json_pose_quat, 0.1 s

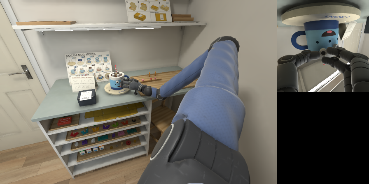R 666 -804 109, 99 -16 3, 15 98 13, 9, tips 0 -19 159, 15 18 160, -15 7 159. Base. Head -60 32. Camera 98 -87 559, 43 -73 -53, -86 -51 0
{"arm": {"position": [0.666, -0.804, 0.109], "rotation": [0.717, 0.098, 0.690, -0.011], "gripper": 0.009, "thumb": [0.000, -0.019, 0.159], "index": [0.015, 0.018, 0.160], "middle": [-0.015, 0.007, 0.159]}, "base": [0.000, 0.000, 0.000], "head": [-1.040, 0.553]}

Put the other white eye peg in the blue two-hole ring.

{"arm": {"position": [0.671, -0.806, 0.109], "rotation": [0.716, 0.100, 0.691, -0.012], "gripper": 0.000, "thumb": [0.000, -0.016, 0.158], "index": [0.015, 0.014, 0.159]}, "base": [0.000, 0.000, -0.001]}
